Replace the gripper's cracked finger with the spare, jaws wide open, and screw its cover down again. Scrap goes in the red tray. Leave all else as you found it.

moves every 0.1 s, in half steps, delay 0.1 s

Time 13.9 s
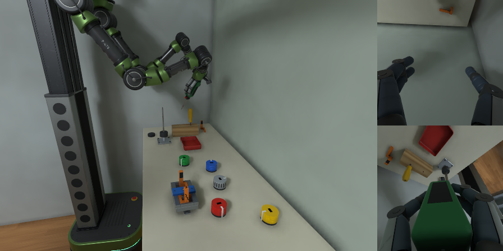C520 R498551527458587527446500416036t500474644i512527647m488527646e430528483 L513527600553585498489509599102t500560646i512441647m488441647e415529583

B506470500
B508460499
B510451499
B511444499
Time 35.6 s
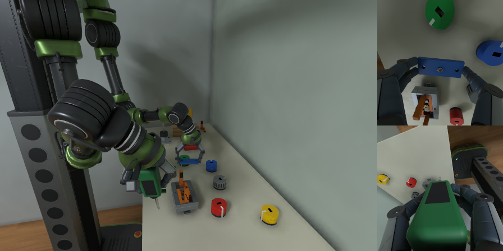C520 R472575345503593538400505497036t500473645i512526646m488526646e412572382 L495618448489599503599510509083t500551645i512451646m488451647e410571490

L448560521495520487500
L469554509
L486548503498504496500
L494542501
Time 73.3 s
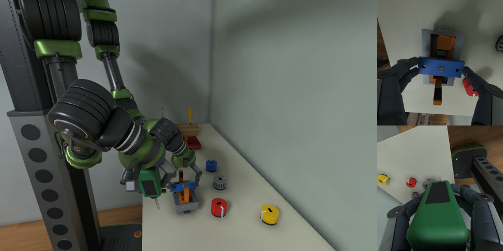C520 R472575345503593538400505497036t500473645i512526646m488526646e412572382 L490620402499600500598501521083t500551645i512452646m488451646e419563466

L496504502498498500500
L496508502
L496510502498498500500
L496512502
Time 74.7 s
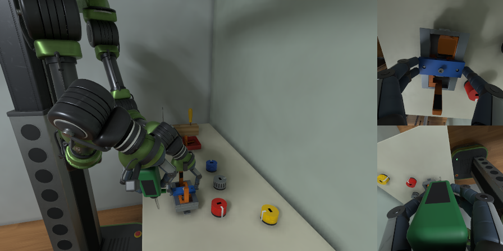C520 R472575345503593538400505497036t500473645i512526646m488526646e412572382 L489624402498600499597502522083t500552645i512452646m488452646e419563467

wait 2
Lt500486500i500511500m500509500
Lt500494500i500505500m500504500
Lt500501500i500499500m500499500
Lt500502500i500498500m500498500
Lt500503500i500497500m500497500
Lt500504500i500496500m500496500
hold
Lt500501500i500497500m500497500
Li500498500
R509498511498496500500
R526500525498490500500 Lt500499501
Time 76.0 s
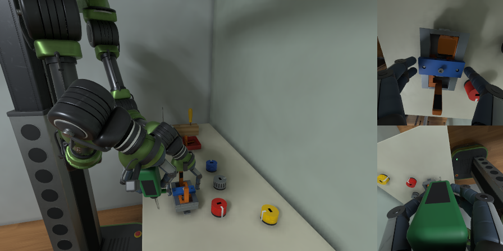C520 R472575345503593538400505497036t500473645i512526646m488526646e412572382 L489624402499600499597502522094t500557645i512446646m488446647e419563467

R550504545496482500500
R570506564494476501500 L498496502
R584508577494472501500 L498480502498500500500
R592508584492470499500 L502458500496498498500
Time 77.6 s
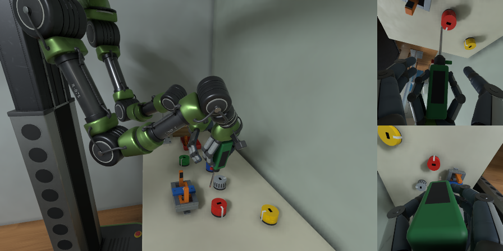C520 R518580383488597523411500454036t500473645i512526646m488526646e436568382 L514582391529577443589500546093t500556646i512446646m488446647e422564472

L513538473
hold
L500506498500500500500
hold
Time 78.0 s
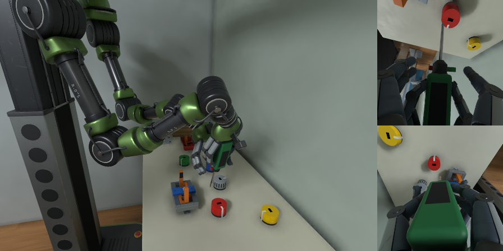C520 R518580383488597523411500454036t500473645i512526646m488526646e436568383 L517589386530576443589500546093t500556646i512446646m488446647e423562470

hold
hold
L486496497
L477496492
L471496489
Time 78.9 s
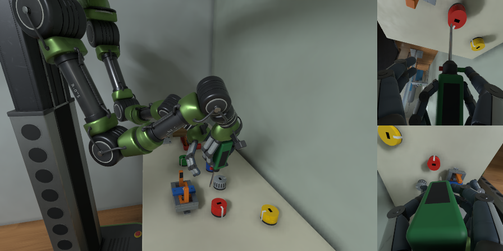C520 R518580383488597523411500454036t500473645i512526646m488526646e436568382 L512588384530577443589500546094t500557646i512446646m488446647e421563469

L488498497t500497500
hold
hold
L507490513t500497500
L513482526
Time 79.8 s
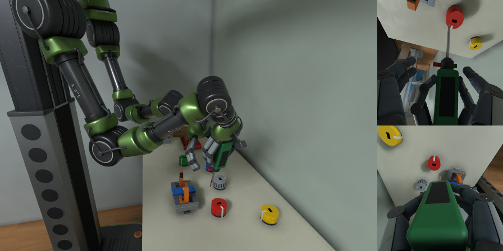C520 R518580383488597523411500454036t500473645i512526646m488526646e436568382 L512584388530577443589500546091t500555645i512446646m488446647e421564471

L499436586498492498500
R494496503 L512444600496486498500
R478494514496494496500 L525458611496480498500
R459492530491488491500 L534464616496474500500
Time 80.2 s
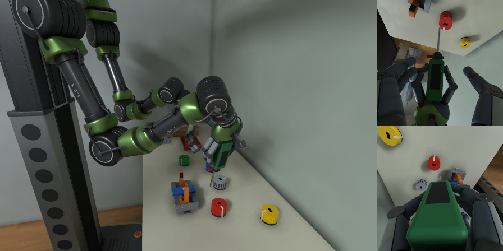C520 R518580383488597523411500454036t500473645i512526646m488526646e436568383 L513574401532576443587500549092t500555645i512446646m488446646e419566476

R428490551483478486500 L538472615496472500500
R403488566478472482500 L537474606496474500500
R388488575476466479500 L529480587498478500500
R383488576476462479500 L521484567498484500500
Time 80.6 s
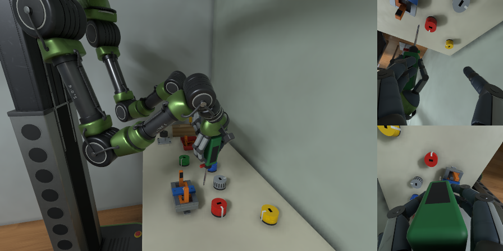C520 R509580390493599515416502445036t500473645i512526646m488526646e427571386 L519569419540574447579501561092t500556645i512446646m488446647e419567482

R396502568479464486500 L512490539500490500500
R416516554483468490500
R446534535490478495500
R472540517
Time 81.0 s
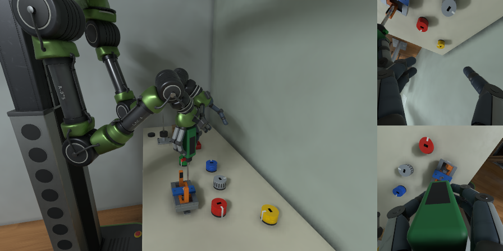C520 R492580401501600502429502430036t500473645i512526646m488526646e408573391 L522567427544574449575502567092t500556645i512446646m488446646e420567483

R489532507
hold
R498504502
hold
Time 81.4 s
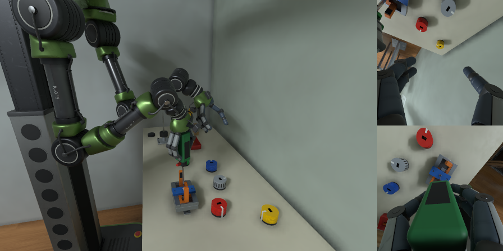C520 R489586403502600500433501426036t500473645i512526646m488526646e402573391 L523567427544574449574501567092t500556645i512446646m488446646e420567483

hold
hold
R500504500500500502500
R500510500
hold
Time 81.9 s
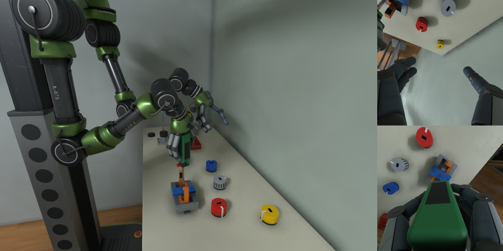C520 R489586403501600500433501426036t500473645i512526646m488526646e401573391 L522567427544574449574501567092t500556645i512446646m488446647e420567483

hold
R498498502
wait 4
R498500502
R498502500
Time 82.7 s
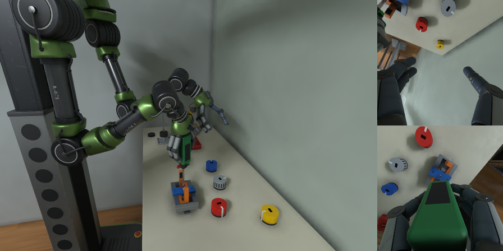C520 R490588402501600500433500426036t500473645i512526646m488526646e401573391 L522567427544574449574501567092t500556645i512446646m488446646e420567483

R498504500
R498506500
R498506502
R498504502
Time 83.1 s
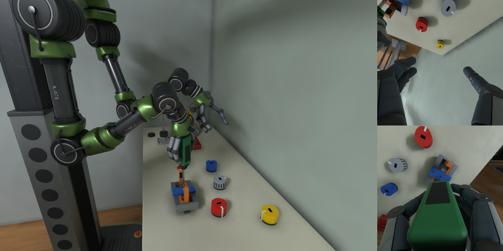C520 R490589402501600500433500426036t500473645i512526646m488526646e401573391 L522567427544574449574501567092t500556645i512446646m488446646e420567483

R498502502
hold
hold
hold
R498504502
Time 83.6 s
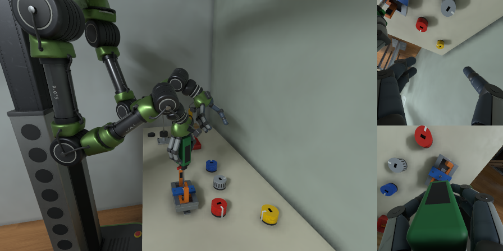C520 R490589402501600500433500426036t500473645i512526646m488526646e401573391 L522567427544574449574501567092t500556645i512446646m488446646e420567483

R498506502
R498508502
hold
hold
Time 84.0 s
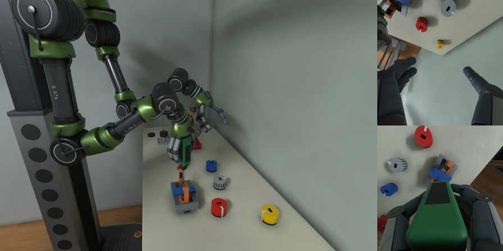C520 R490589403501600500433501426035t500473645i512526646m488526646e401573391 L522567427544574449574501567092t500556645i512446646m488446646e420567483

R498508500
hold
hold
hold
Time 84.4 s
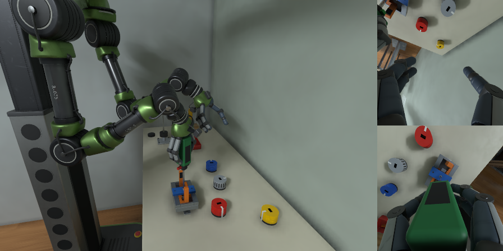C520 R490589402501600500433500426035t500473645i512526646m488526646e401573391 L522567428544574449574501567092t500556645i512446646m488446647e420567483

hold
R496508502
hold
hold
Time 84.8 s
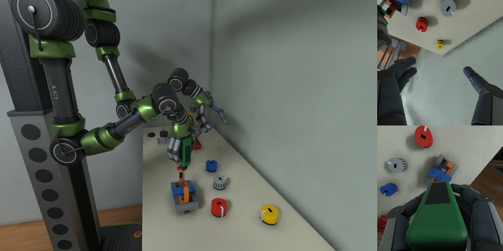C520 R490589403501600500433500426035t500473645i512526646m488526646e401573391 L522567427544574449574501567092t500556645i512446646m488446646e420567483

R498508500
R498508500
hold
hold
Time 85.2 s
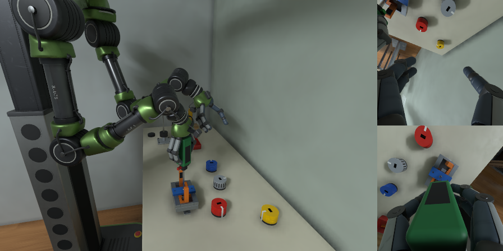C520 R490590402501600500433500426035t500473645i512526646m488526646e401573391 L522567428544574449574501567092t500556645i512446646m488446646e420567483

hold
R496508500
hold
R496508502
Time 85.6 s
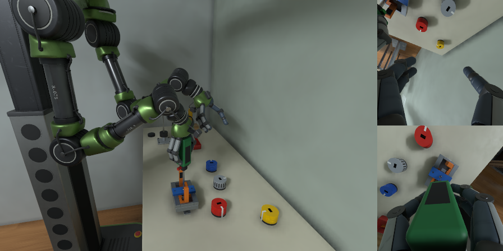C520 R490590402501600500433500426035t500473645i512526646m488526646e400573391 L522567427544574449574501567092t500556645i512446646m488446646e420567483

R498508502
hold
R498508500
hold
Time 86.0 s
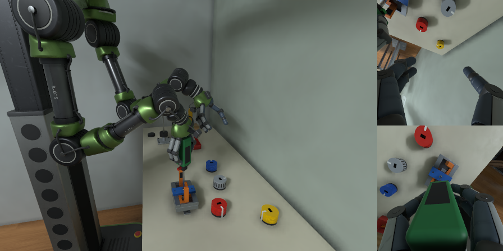C520 R490590403501600500433500426035t500473645i512526646m488526646e400573391 L522567428544574449574501567092t500556645i512446646m488446646e420567483

R496508500
hold
R496508502
hold
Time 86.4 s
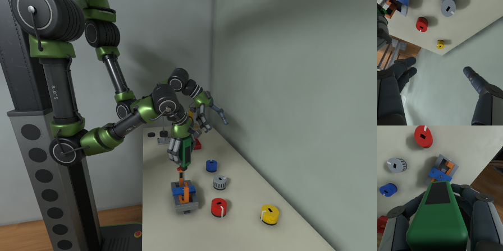C520 R490590402501600500433500426035t500473645i512526646m488526646e400573391 L522567428544574449574501567092t500556645i512446646m488446646e420567483

hold
R498510500
hold
R498508500
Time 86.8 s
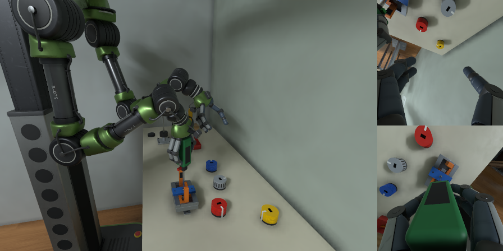C520 R490590403501600500433501426035t500473645i512526646m488526646e400573391 L522567427544574449574501567092t500556645i512446646m488446646e420567483

Rt500529488i500477492
hold
hold
hold
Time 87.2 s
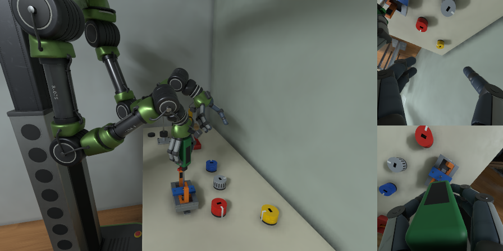C520 R490590402501600500434500425036t500474645i512526646m488527646e401573391 L522567427544574449574501567092t500556645i512446646m488446646e420567483

R496510502
hold
R496508502
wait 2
R498484502 L506500521500496500500
R501460506500502498500 L516500544498492498500
R512434523501498494500 L528498575498486498500
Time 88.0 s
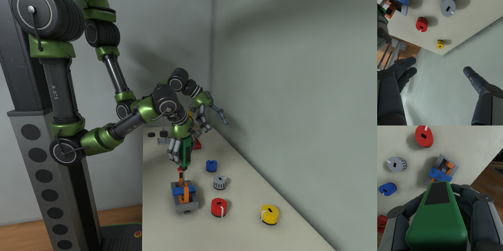C520 R490590403501600500434500425036t500474645i512526646m488527646e401573391 L523567428544574450574501567092t500556645i512446646m488446646e420567483

R521412546501492488500t500530487i500477492m500476492 L538496598498480496500
R518414578501482488500 L542494615500476498500
R512446602499470492500 L544498619500474500500
R502468613496462498500 L540500601502478502500
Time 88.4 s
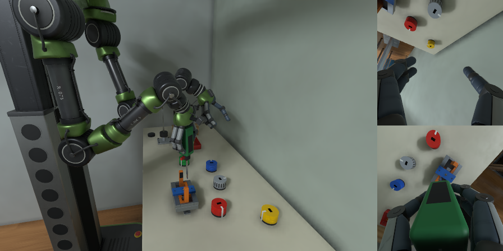C520 R493579408505600500437503422036t500474644i512527646m488527646e408573391 L529567442550573453568501574092t500556645i512446646m488446646e420568487

R495482610496460504500 L530500576502484502500
R491488590495466506500 L518500544502490502500
R491492565495474506500
R492494539498484504500
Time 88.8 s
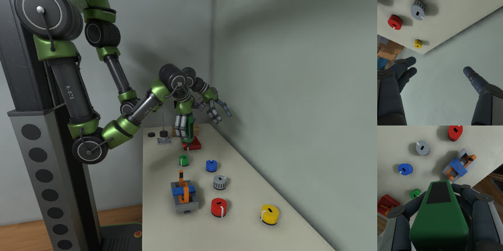C520 R493576424506600499453502412036t500474644i512527646m488527646e416572393 L534567455553574459560501580092t500556645i512446646m488446647e423567489

hold
hold
hold
hold
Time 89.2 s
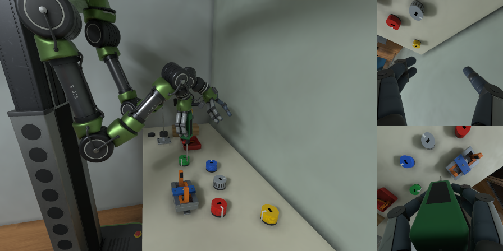C520 R492575431503600498461499408036t500474644i512527646m488527646e418572395 L535567457553574460559501581092t500556645i512446646m488446646e423567490

hold
B500501500
B499509500
B498524500
B498540500
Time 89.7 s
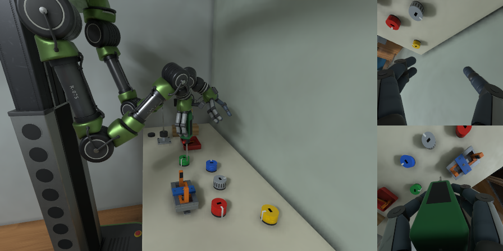C520 R492575432503600498461500408036t500474644i512527646m488527646e418572396 L535567457553575460559501581092t500556645i512446646m488446647e423567490

B497551500
B497555500
B496551500
B498539500
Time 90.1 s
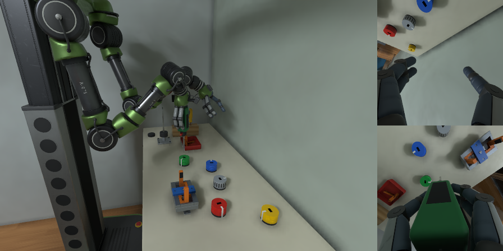C520 R488575454503600498461499408036t500474644i512527646m488527646e415572414 L530567480553574460559502581092t500556645i512446646m488446647e419567509

B498522500
hold
hold
hold
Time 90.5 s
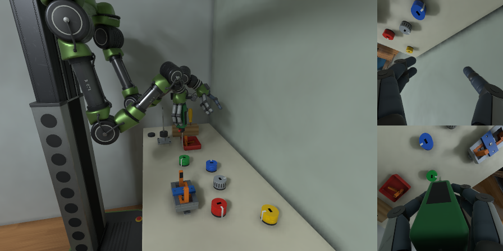C520 R487575461503600498461499408036t500474644i512527646m488527646e412572425 L529567487553574460559502581092t500556645i512446646m488446646e417567520

hold
hold
hold
hold
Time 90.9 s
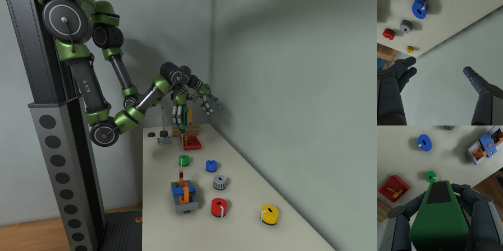C520 R487575460503600498461499408036t500474644i512527646m488527646e413572425 L529567486553574460559501581092t500556645i512446646m488446646e417567519

hold
hold
hold
hold
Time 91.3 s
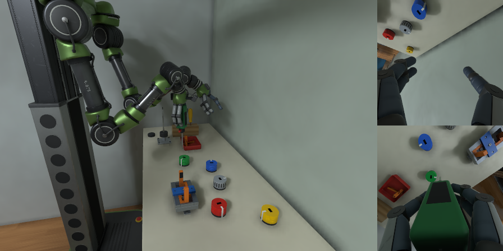C520 R487575461503600498461499408036t500474644i512527646m488527646e413572425 L529567486553574460559501581092t500556645i512446646m488446647e417567520

hold
hold
L486498519500496500500
L472498539502490502500
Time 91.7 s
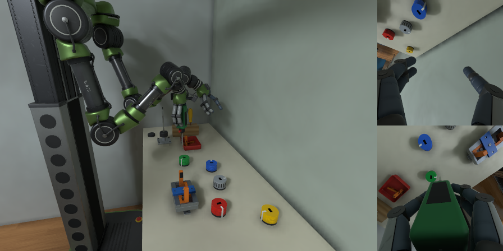C520 R487575461503600498461499408036t500474644i512527646m488527646e413572425 L529567487553574460559501581092t500556645i512446646m488446646e417567519

L452496573504482504500
L435494600504474504500
L421496622503468506500
R497496506 L412496634505464507500
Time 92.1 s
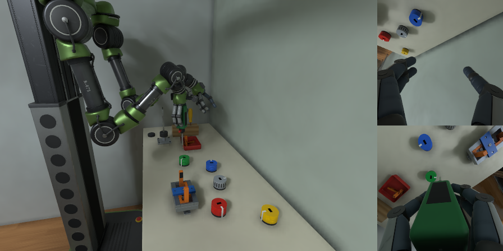C520 R487575460503600498461499408036t500474644i512527646m488527646e413572425 L522567498556576467550501586092t500556645i512446646m488446646e413569522

R498498524500494498500 L409496639505462507500
R499498548500488498500 L407496641505462509500
R499500588502478496500 L409498641505460509500
R497502622502470496500 L407500641503458508500
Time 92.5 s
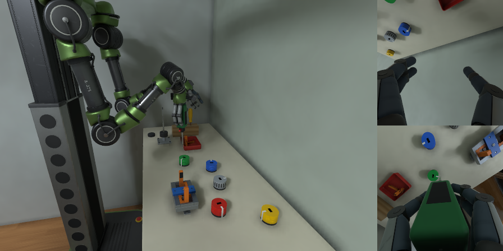C520 R487575465504600498465500406036t500474644i512527646m488527646e413572425 L507567521558579480531501595092t500556645i512446646m488446646e401572527

R492504650504466496500 L409500641505454509500
R489504666504464498500 L407500641503452508500
R486504671504466498500 L407500639505450511500
R486504673504468498500 L405500637503450510500
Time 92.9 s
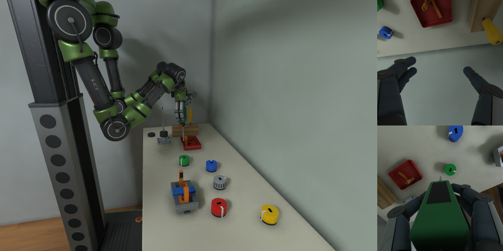C520 R486576489506600501483502402036t500474644i512527646m488527646e419570432 L493567544558582496507500600093t500556645i512446646m488446646e391573530

R484504673504470498500 L405502637503448510500
R484504673504472500500 L405502637503444510500
R484502673504476502500 L407502637503442510500
R486500673502478502500 L407498639503440510500
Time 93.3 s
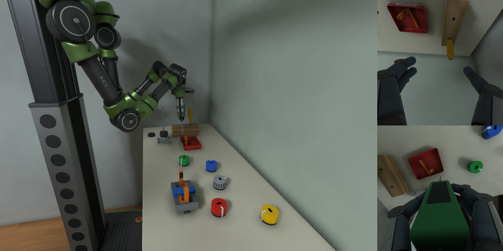C520 R484578517506600503500503400036t500474644i512527646m488527646e426566444 L478567567552585513478499598093t500556645i512446646m488446647e386573530

R486496673502480502500 L407498637501438510500
R484492673500482502500 L407496637501438508500
R482488671500484504500 L410494629499438508500
R480484669498486504500 L415494620499442508500
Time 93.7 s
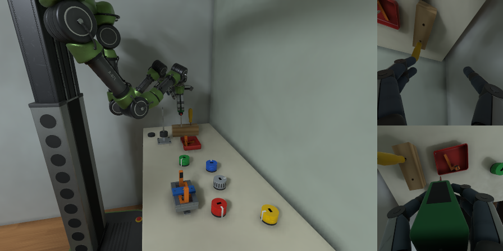C520 R482578546503600503511502401036t500474644i512527646m488527646e432557461 L463567590540587528447497585093t500556645i512446646m488446646e388573531

R478490657498488504500 L432492595499454506500
R478498636498490502500 L449494569500466504500
R482518593500492502500 L470494537502480502500
R491530551 L484496514
